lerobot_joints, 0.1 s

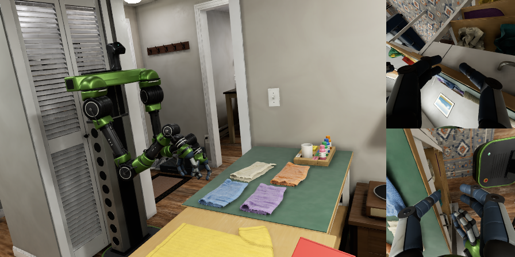R joints -17 13 120 -13 -94 -165, 524 -99 889, 1 0 -100, -100 5 -1, 36, tips 0 -27 145, 12 26 146, -12 26 147. L joints -18 -5 119 -12 -79 -77, 522 39 814, 44 -63 -64, 43 77 -47, 33, tips 0 25 145, 12 -25 147, -12 -25 146. Torso joints 516. Base. Camera 1378 -1255 1437, -55 81 -22, 83 54 -12
{"right_j1.pos": -17.4, "right_j2.pos": 12.8, "right_j3.pos": 120.3, "right_j4.pos": -12.5, "right_j5.pos": -94.5, "right_j6.pos": -164.9, "right_grip.pos": 28, "right_thumb_x.pos": 0.0, "right_thumb_y.pos": -27.3, "right_thumb_z.pos": 145.3, "right_index_x.pos": 11.5, "right_index_y.pos": 25.8, "right_index_z.pos": 146.3, "right_middle_x.pos": -11.5, "right_middle_y.pos": 25.8, "right_middle_z.pos": 146.6, "left_j1.pos": -17.7, "left_j2.pos": -4.6, "left_j3.pos": 118.8, "left_j4.pos": -12.0, "left_j5.pos": -78.6, "left_j6.pos": -77.3, "left_grip.pos": 27, "left_thumb_x.pos": 0.0, "left_thumb_y.pos": 25.5, "left_thumb_z.pos": 145.4, "left_index_x.pos": 11.5, "left_index_y.pos": -25.0, "left_index_z.pos": 146.6, "left_middle_x.pos": -11.5, "left_middle_y.pos": -25.1, "left_middle_z.pos": 146.3, "t1.pos": 516.0, "forward.pos": 0.0, "left.pos": 0.0, "turn_left.pos": 0.0}

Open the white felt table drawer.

{"right_j1.pos": -17.4, "right_j2.pos": 12.8, "right_j3.pos": 120.3, "right_j4.pos": -12.5, "right_j5.pos": -94.5, "right_j6.pos": -164.9, "right_grip.pos": 29, "right_thumb_x.pos": 0.0, "right_thumb_y.pos": -27.3, "right_thumb_z.pos": 145.3, "right_index_x.pos": 11.5, "right_index_y.pos": 25.8, "right_index_z.pos": 146.2, "right_middle_x.pos": -11.5, "right_middle_y.pos": 26.5, "right_middle_z.pos": 146.5, "left_j1.pos": -17.2, "left_j2.pos": -7.1, "left_j3.pos": 118.4, "left_j4.pos": -11.9, "left_j5.pos": -76.1, "left_j6.pos": -64.7, "left_grip.pos": 26, "left_thumb_x.pos": 0.0, "left_thumb_y.pos": 26.3, "left_thumb_z.pos": 145.5, "left_index_x.pos": 11.5, "left_index_y.pos": -24.6, "left_index_z.pos": 146.6, "left_middle_x.pos": -11.5, "left_middle_y.pos": -24.9, "left_middle_z.pos": 146.3, "t1.pos": 516.0, "forward.pos": 0.0, "left.pos": 0.0, "turn_left.pos": 0.0}
